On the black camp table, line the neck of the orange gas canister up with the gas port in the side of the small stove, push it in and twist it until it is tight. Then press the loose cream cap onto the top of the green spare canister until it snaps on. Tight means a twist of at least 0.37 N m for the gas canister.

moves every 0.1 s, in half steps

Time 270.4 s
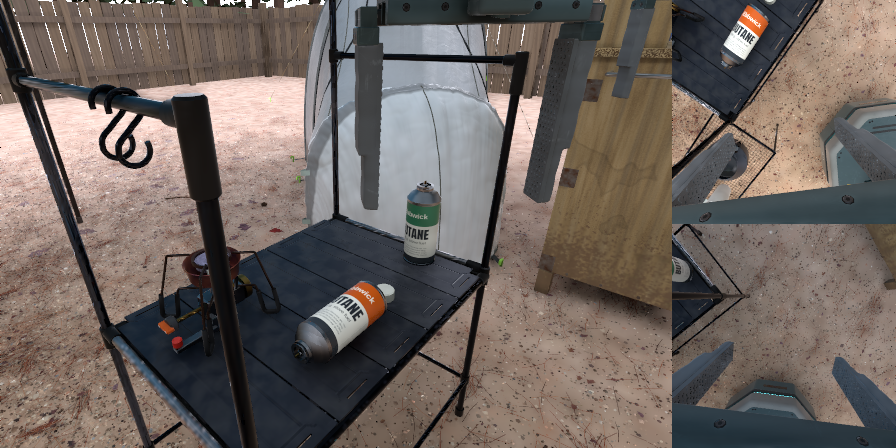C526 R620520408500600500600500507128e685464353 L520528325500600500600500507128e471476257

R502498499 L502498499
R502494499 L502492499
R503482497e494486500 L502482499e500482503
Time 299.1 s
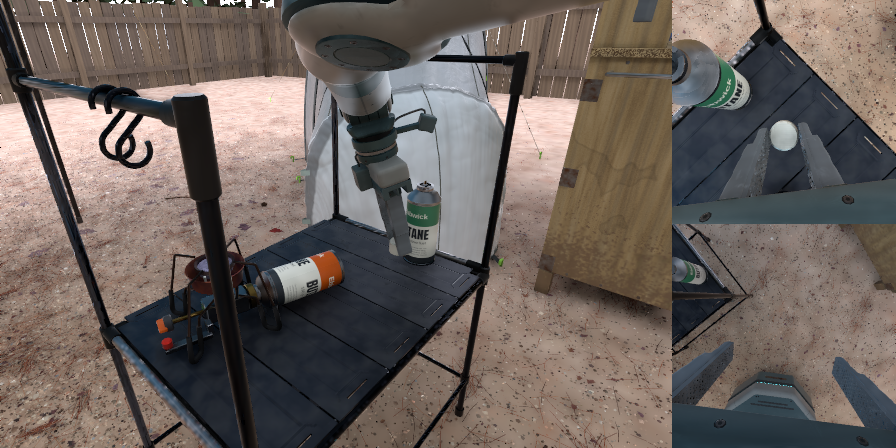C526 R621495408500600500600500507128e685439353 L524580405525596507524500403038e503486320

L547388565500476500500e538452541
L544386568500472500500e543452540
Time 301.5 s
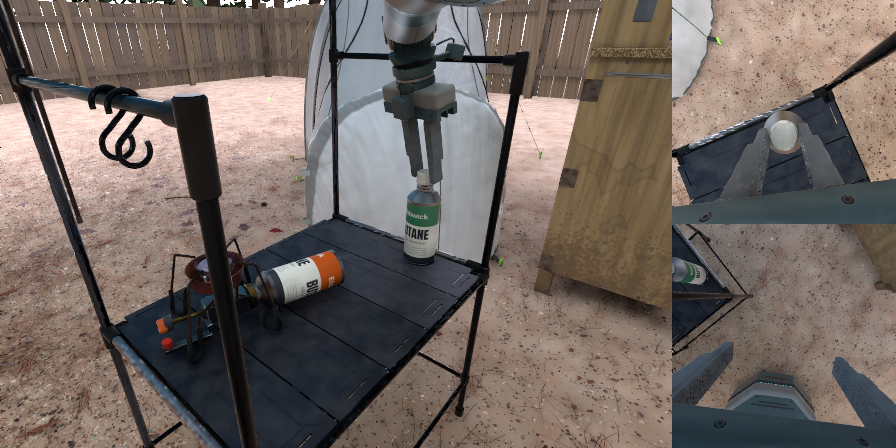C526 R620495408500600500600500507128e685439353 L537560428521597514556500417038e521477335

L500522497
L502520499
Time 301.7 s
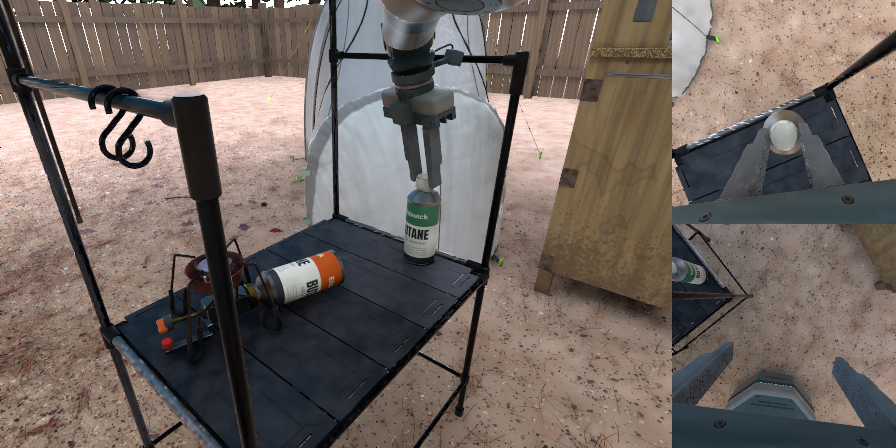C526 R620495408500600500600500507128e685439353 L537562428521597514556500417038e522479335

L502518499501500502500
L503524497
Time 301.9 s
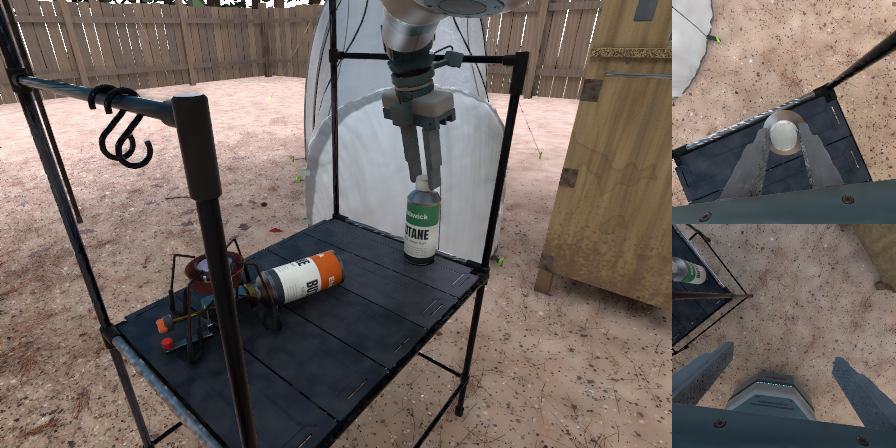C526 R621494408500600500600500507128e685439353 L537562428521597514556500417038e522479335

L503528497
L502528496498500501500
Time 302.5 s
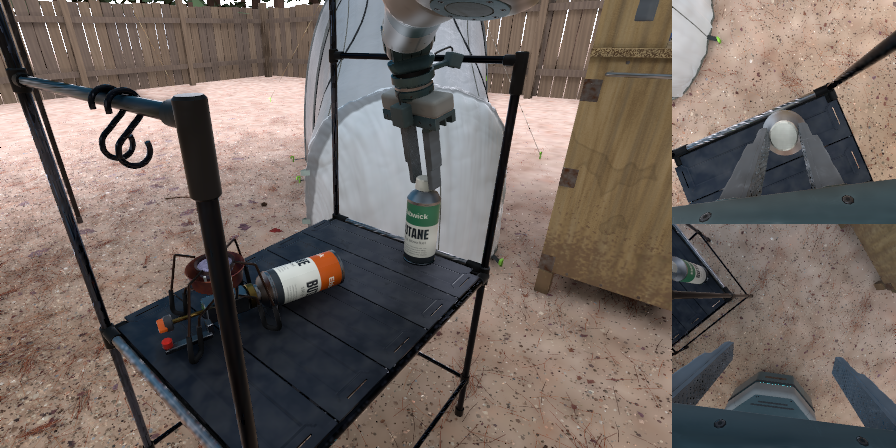C526 R621495408500600500600500507128e685439353 L537562429521597515556500417038e523480335

L502500496
L502492496
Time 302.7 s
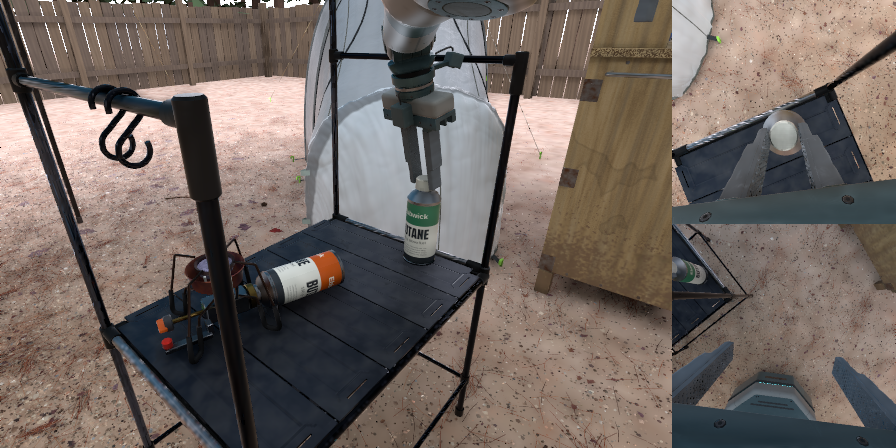C526 R621495408500600500600500507128e685439353 L537562428521597514556500417038e522480335

L502486496e507488508
L503484497
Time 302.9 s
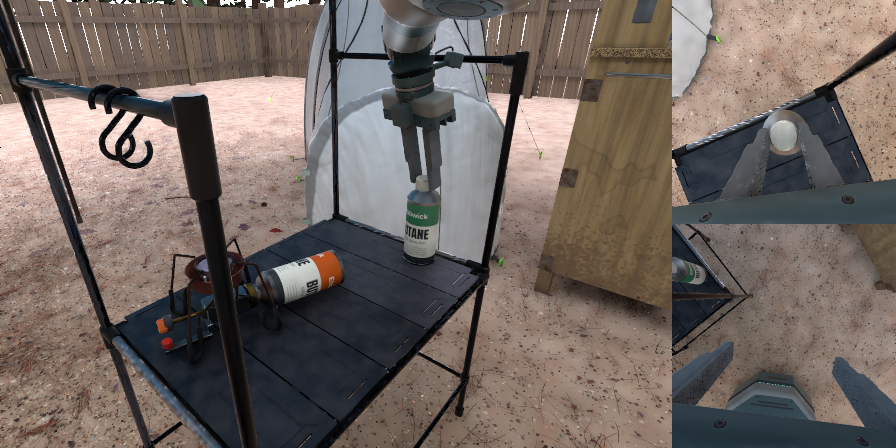C526 R620495408500600500600500507128e685439353 L537562429521597514556500417038e522479335

hold
L503486497
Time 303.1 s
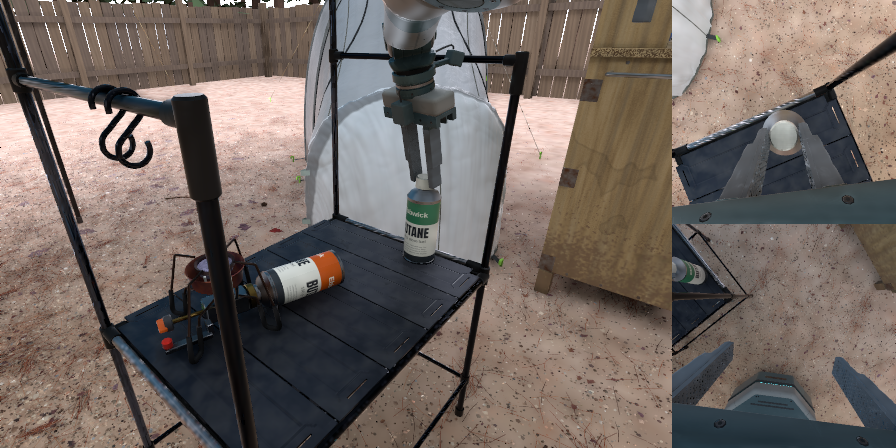C526 R620495408500600500600500507128e685439353 L537561429521597514556500417038e522478335

R503498497
hold
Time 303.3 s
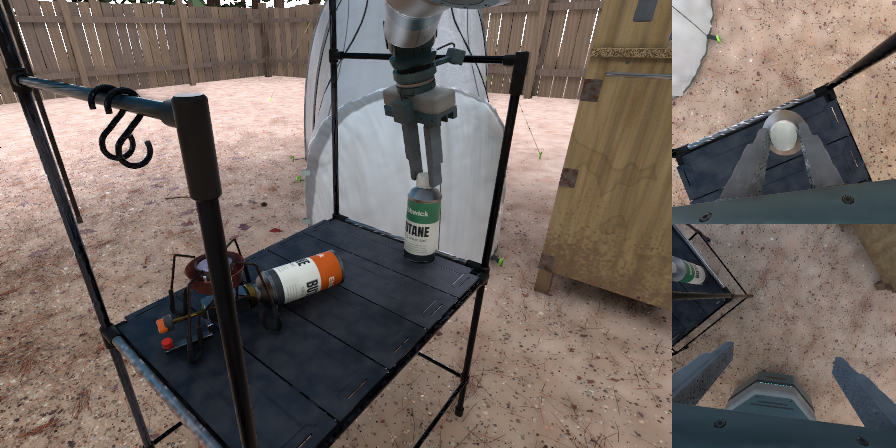C526 R620495408500600500600500507128e685439353 L537561429520597514556500417038e522477335

hold
hold
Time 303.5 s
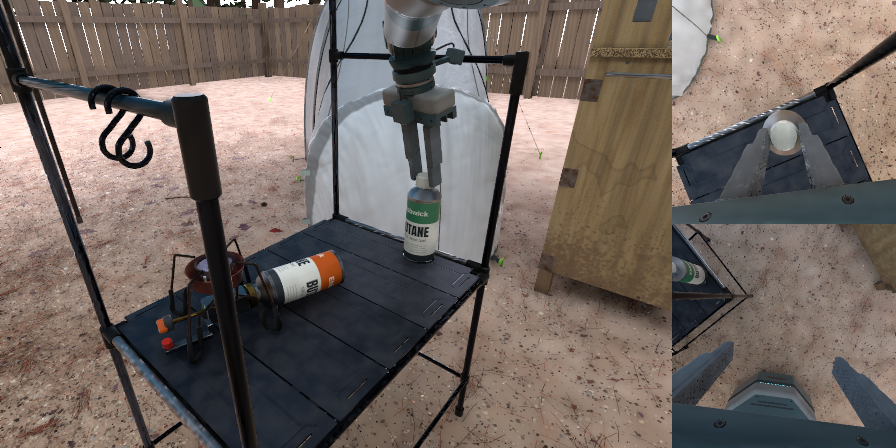C526 R620495408500600500600500507128e685439353 L537561428521597514556500417038e522477335

L503500497
L500504497
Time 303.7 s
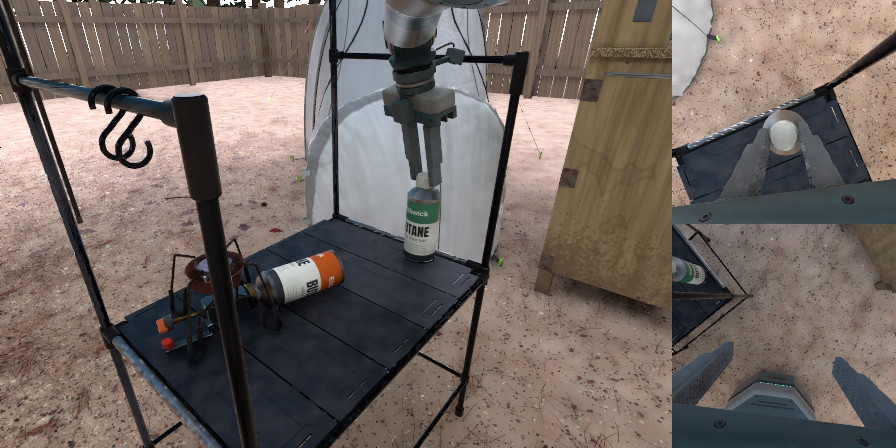C526 R620495408500600500600500507128e685439353 L537561428521597514556500417038e522477335

L500506497
L500504497
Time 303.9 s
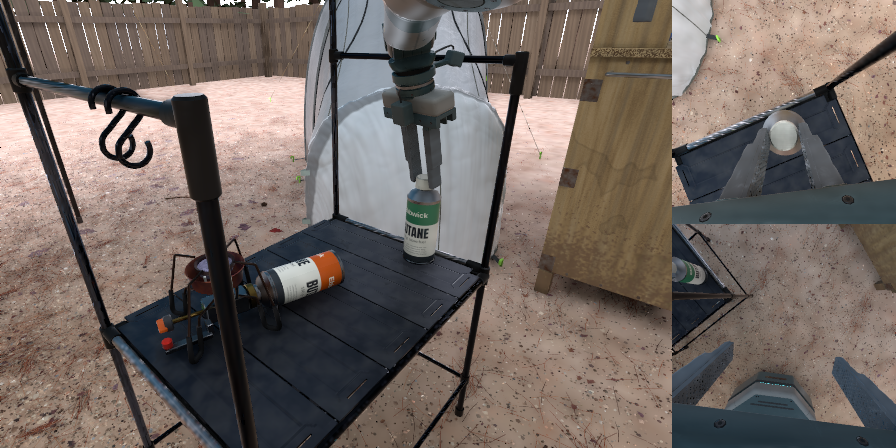C526 R621495408500600500600500507128e685439353 L537562428521597514556500417038e522478335

L503502497
L503498497
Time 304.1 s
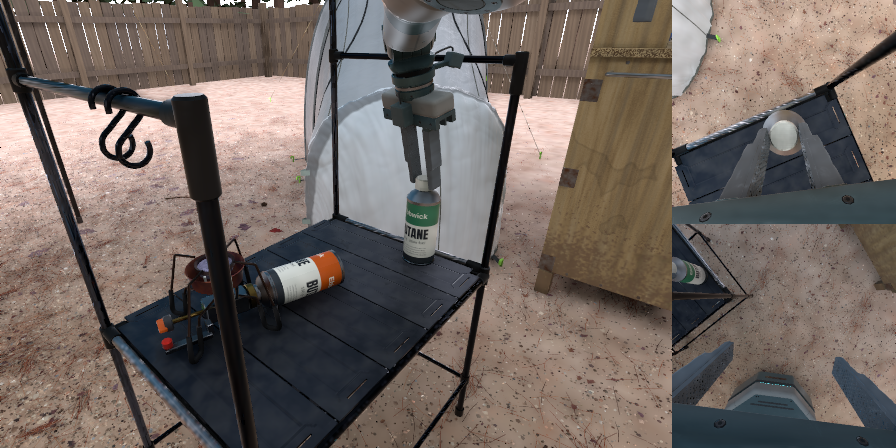C526 R621495408500600500600500507128e685439353 L537562428521597514556500417038e522478335

hold
hold
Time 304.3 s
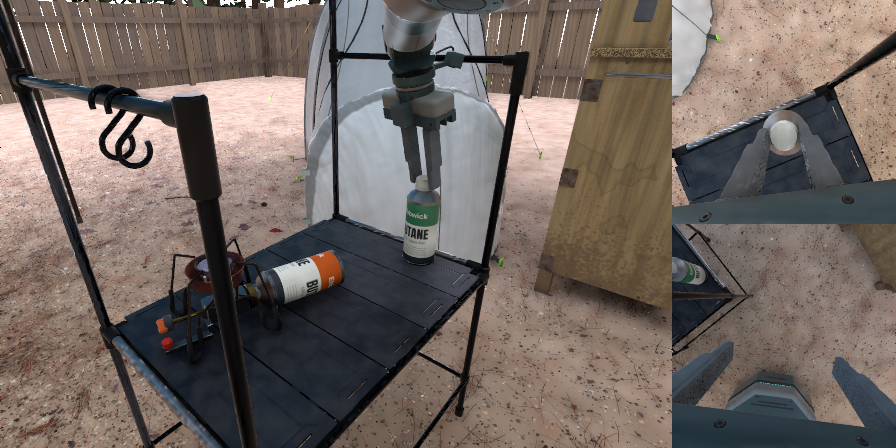C526 R621495408500600500600500507128e685439353 L537562428521597514556500417038e522478335

L503498497500500500532
hold
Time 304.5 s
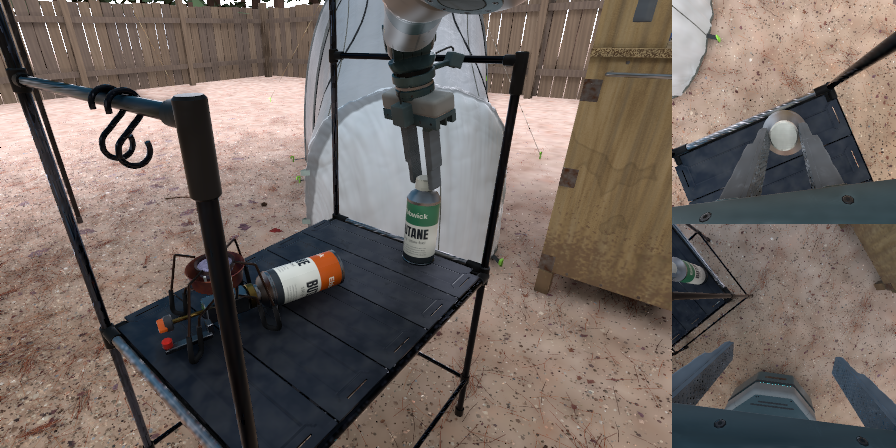C526 R621495408500600500600500507128e685439353 L537562428521597514556500417038e522478335

hold
hold
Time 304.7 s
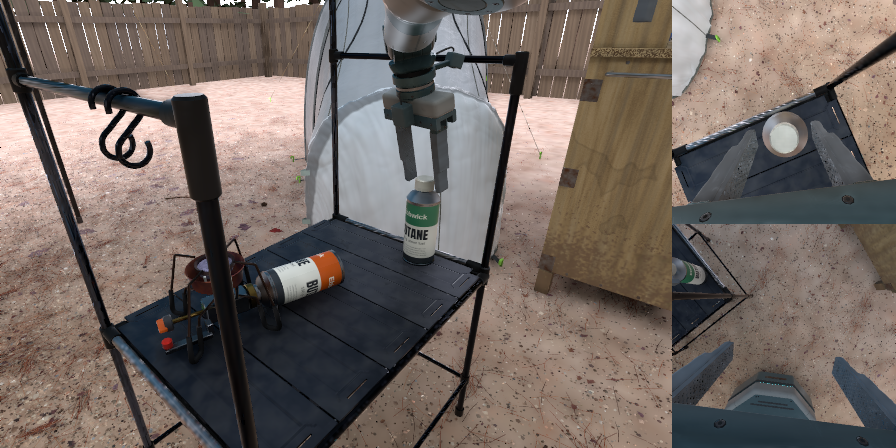C526 R621495408500600500600500507128e685439353 L537562429521597514556500417070e522479335

hold
hold
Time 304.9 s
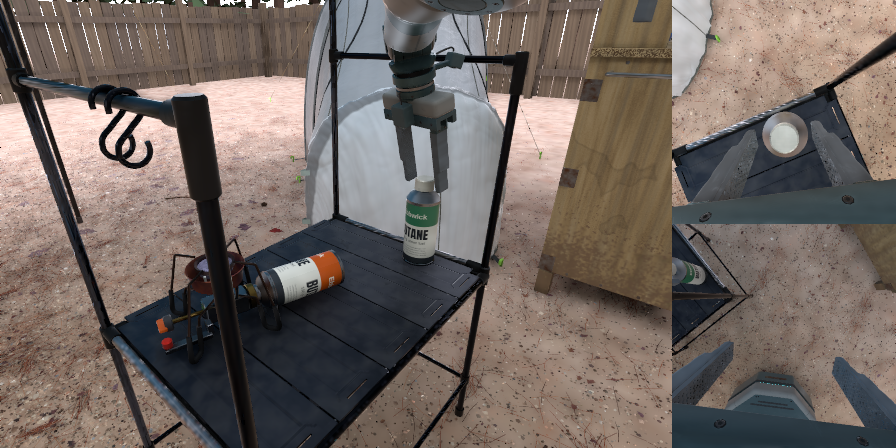C526 R621495408500600500600500507128e685439353 L537562429521597514556500417070e522479335

L498484494
L495462491
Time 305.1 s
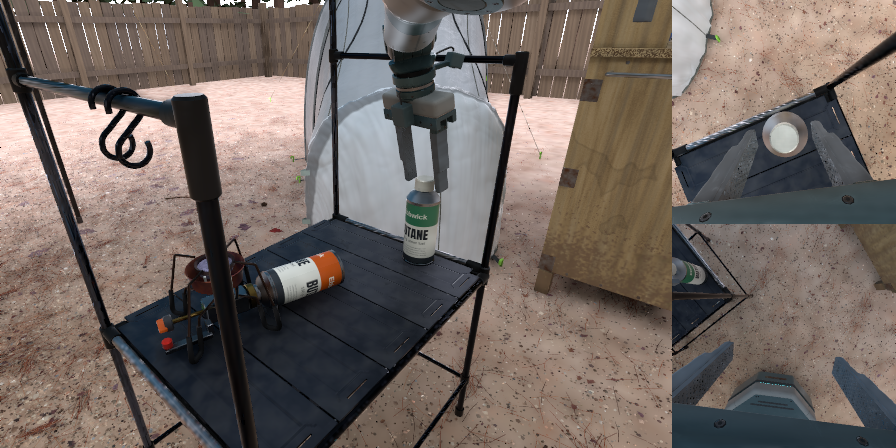C526 R621495408500600500600500507128e685439353 L537562428521597514556500417070e522478335

L491434487
L491410478
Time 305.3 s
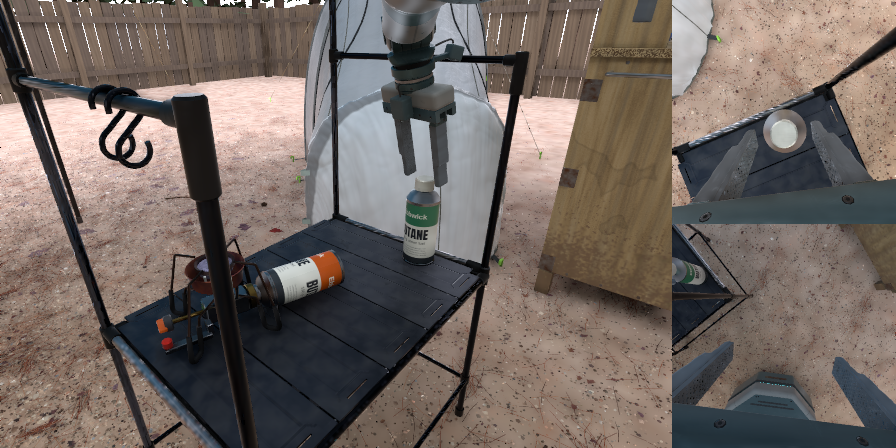C526 R621495408500600500600500507128e685439353 L537558428521597514556500417070e520476334

L492394470
L494388463e457434466
